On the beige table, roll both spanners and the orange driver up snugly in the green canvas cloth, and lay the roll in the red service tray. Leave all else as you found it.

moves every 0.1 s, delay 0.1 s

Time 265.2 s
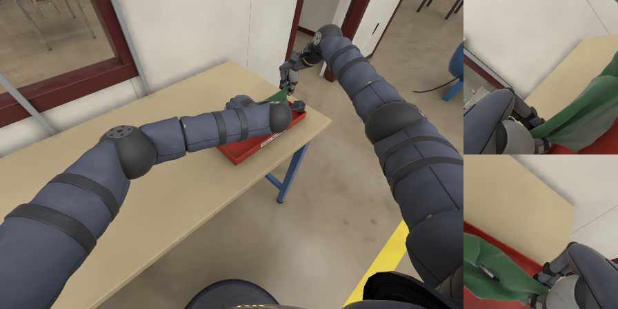C553 R550615411507600493445510583000t515534625i523549625m505549627r488547621l472588610e577572319 L505616373476593529542537417000t514463625i520448626m504449625r487453622l472451609e454573304

R500500500 L500500500
hold
hold
hold
hold
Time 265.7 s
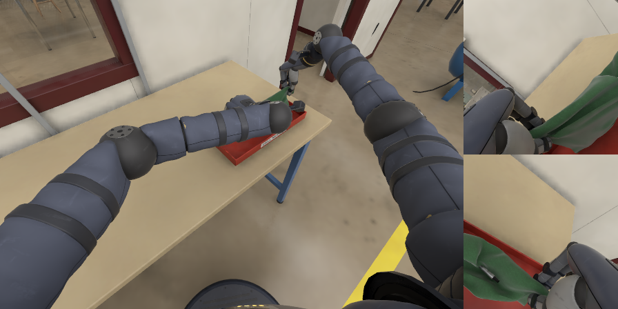C553 R550615411507599492445511583000t515534625i523549625m505549627r488547621l472588610e577572319 L505617373476593529542537417000t514463625i520448626m504449625r487453622l472451609e454573304

L499499499
hold
hold
hold
R501498500501500500500 L499499499499500500500
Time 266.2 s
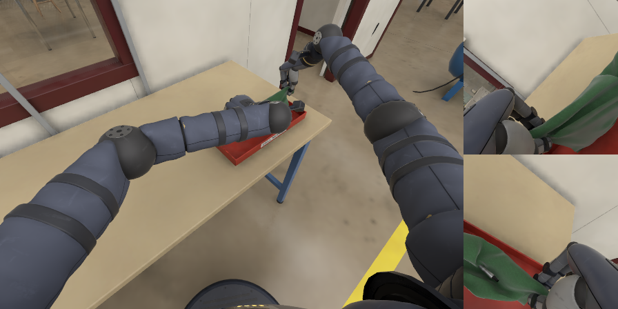C553 R550615411507599492445510583000t515534625i523549625m505549627r488547621l472588610e577572319 L504616373476593529542537417000t514463625i520448626m504449625r487453622l472451609e453573304

R502498501501500501500 L498499497499500499500
R502498501501500501500 L496499497499500499500
R501497501501500501500 L496500497498500499500
R502497500501500501500 L497500498
R502498500501500501500 L498500498499500499500
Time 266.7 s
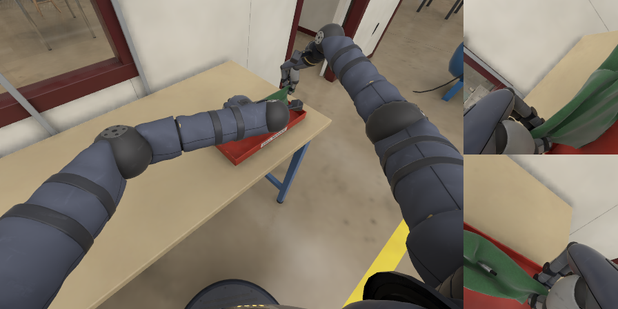C553 R550615412505600494445508583000t516534625i523549625m505549627r488547621l472588610e578572319 L503616372477594527542534416000t514463625i520448626m504449625r487453622l472451609e451573304

hold
hold
hold
hold
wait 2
R489500495501500500500 L488499496
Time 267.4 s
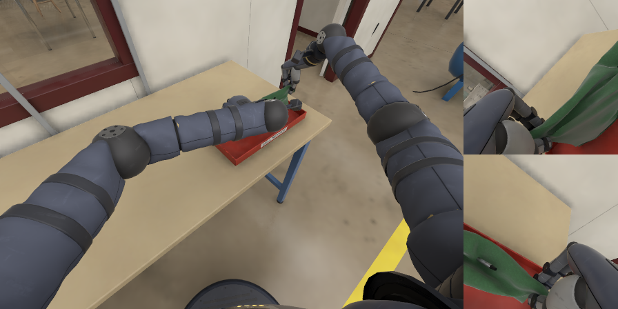C553 R551614412505600494445507583000t516534625i523549625m505549627r488547621l472588610e578572319 L503616372478594526543533416000t514463625i520448626m504449625r487453622l472451609e451573304

R478500489502501501500 L475500492499500499500
R466500483502502501500e512513492 L462500489498501498500e456501500
R459500479502502501500e509512493 L455500487498501498500e449499498
R455500477502502502500e504512494 L451500487498501498500e447499494
R455501477502502502500 L451500486497501498500e446500489
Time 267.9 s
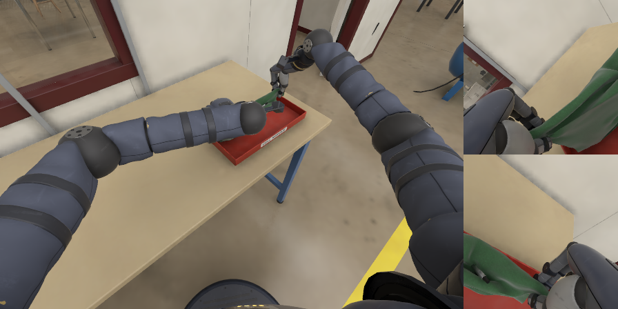C553 R538614406503600497446504584000t515534625i523549625m505549627r488547621l472588610e582577316 L489616368480595525542531415000t514463625i520448626m504449625r487453622l472451609e434573304

R455501478502502502500 L452500486497501498500e449500486
R455501477502502502500 L451500486498501498500e450499483
R455501477502503502500 L451500486498501498500e451499479
R455501477502503502500 L451500486497501498500e453498476
R455500477502502502500 L451500486497500498500e455495474
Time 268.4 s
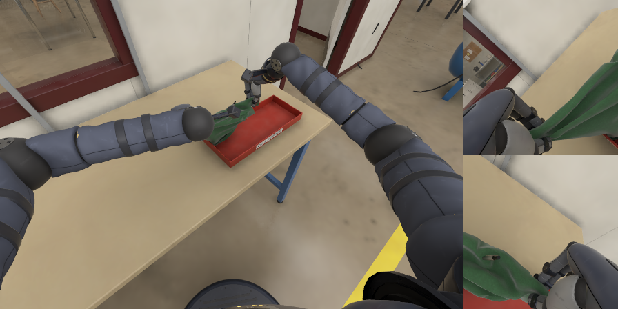C553 R514615394500600502450499587000t515534625i523549625m505549627r488547621l472588610e580583315 L463617360484596522542526413000t514463625i520448626m504449625r487453622l472451609e406573295

R455501477502502501500 L451501486498501498500e457494471
R455501478503502501500 L451500486498501498500e459493468
R455501478503502501500 L451500486497501498500e461493465
R455501477502502502500 L451500486497501498500e464492463
R455501477502502502500 L451500486498501498500e467492461
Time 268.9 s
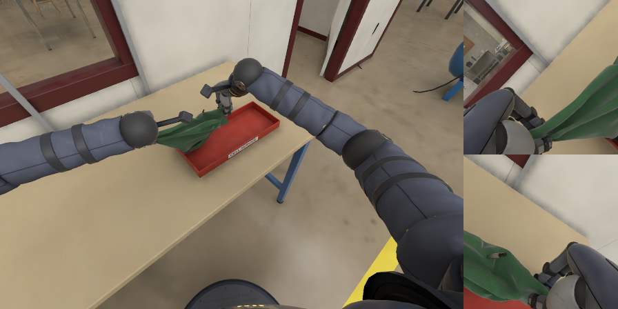C553 R490616382498600506454493589000t515534625i523549625m505549627r488547621l472588610e569587316 L437617353488598518541521411000t514463625i520448626m504449625r487453622l472451609e384570279

R455501478503503501500 L451500486498501498500e470490460
R455501478503503501500 L452501486498501498500
R456501478502502502500 L452500487498501498500
R459504479502502502500 L455503487498501498500
R472514484 L468513490
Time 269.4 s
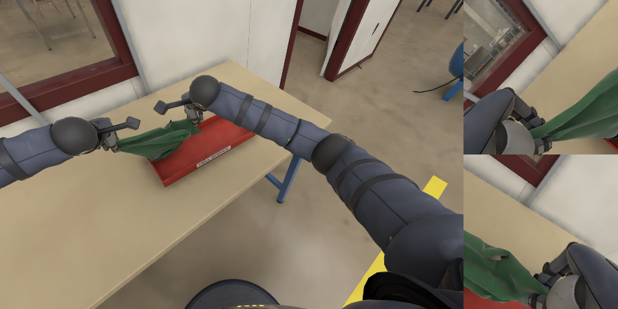C553 R466616371495599511458488590000t515534625i523549625m505549627r488547621l472588610e553591316 L412617345492599514540516410000t514463625i520448626m504449625r487453622l472451609e369565258

R486525490501501500500 L484523493499500499500
R497531495 L496530496
R502530496e504511493 L501530496
R504526492499500500500 L504527492499500500500
R505521488497500499500 L505521487497500499500
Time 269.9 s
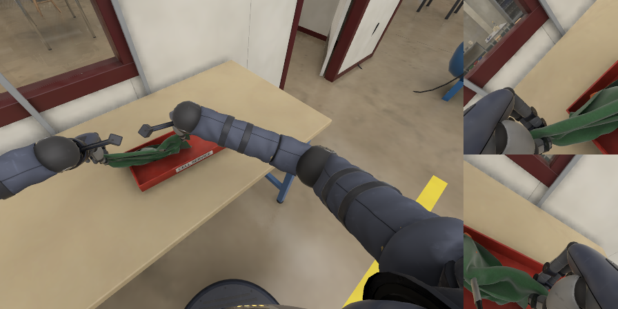C553 R458629365495599512460487591000t515534625i523549625m505549627r488547621l472588610e547597312 L403629341494599512540513409000t514463625i520448626m504449625r487453622l472451609e366568250

R506517485497500499500 L506517485497500498500
R507513486497500499500 L506514485497500499500
R507512485497500499500 L507512485497500499500e499499498
R507512485497500499500 L507511486498500499500
R507511486498500499500 L506511486498500499500
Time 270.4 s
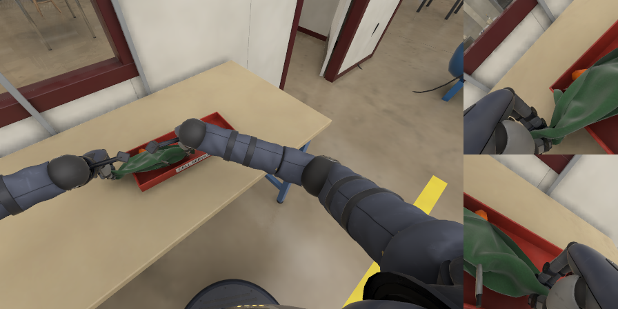C553 R461638358496600508460492591000t515534625i523549625m505549627r488547621l472588610e550601309 L406638334496600507540508409000t514463625i520448626m504449625r487453622l472451609e366570249

R506509487498500499500 L506510486498500499500
R503506492 L503505492
R501504497t501516495i497492497m499494497 L501502497499500500500
Rt501514496i497493497
Rt501516495i497492497
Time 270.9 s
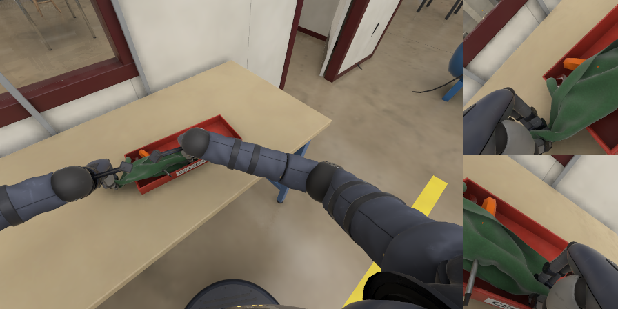C553 R463641353497600505460494591000t515534625i523549625m505549627r488547621l472588610e553604307 L408642329497600505540506409000t514463625i520448626m504449625r487453622l472451609e366571248

Rt502518494i498491496m501493496
Rt502520493i499490496
Rt503521492i499489495 L501500501
Rt503521493
Rm501492496
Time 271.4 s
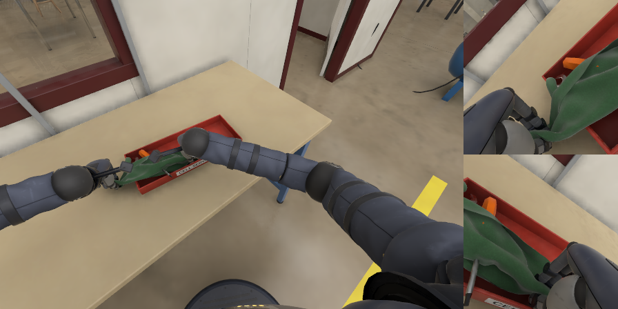C553 R463641353498600505460495591000t514535625i522549625m504549627r488547621l472588610e553604307 L408642329497600504540505408000t514463625i520448626m504449625r487453622l472451609e366571248

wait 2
Lt503482494i500511496m500503498r500498500l500499501
Lt502494497i501500499m500494499r500492500l498492502
Lt501508499i502484501m500488500r499482501l499483501
Lt501515500i501483501m500485500r500479500l500480500
Lt500517501i500482500m500485501
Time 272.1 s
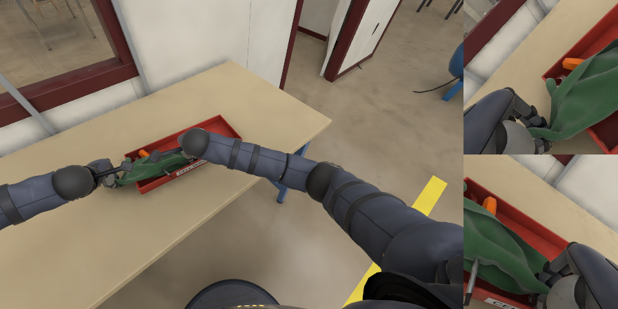C553 R463641353498600505460495591000t515535625i522550626m504550627r488547621l472588610e553604307 L408642329497600504540505408003t515463624i521445626m504444625r487445622l471443610e366571248

Lt500510500i500491498r501491499
Lt500503500i500497499l501495499
Lr500498500
hold
hold
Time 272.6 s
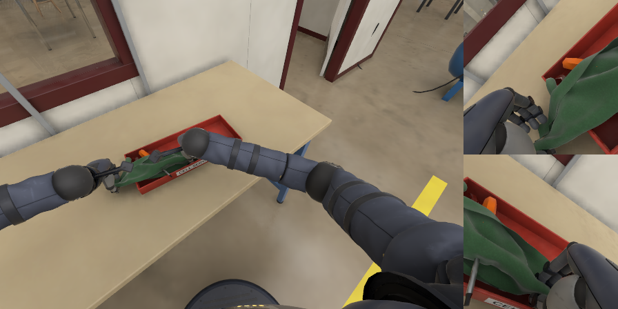C553 R463641353498600505460495591000t515535625i522550626m504550627r488547621l472588610e553604307 L408642329497600504540505408034t515478624i521428626m504429626r488429621l472427609e366571248

hold
L501499500
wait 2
L500499500
hold
L500494500t500501500i500499500m500499500r500499500l500499500
L500485500
R501501499 L501473501t500503500i500497500m500497500r500497500l500497500
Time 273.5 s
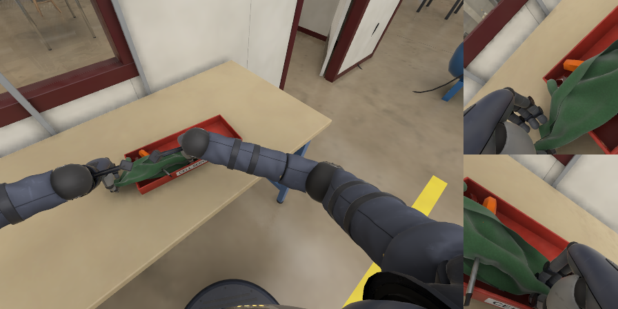C553 R463641353498600505460495591000t515535625i522550626m504550627r488547621l472588610e553604307 L409640329497600504540505409035t515478624i521428626m504428626r488428622l472426609e366571248

L502463503500501500500t500502500
L503465505500505500500
L505479508499512500500
L506491512499517500500
L507497514499518500500
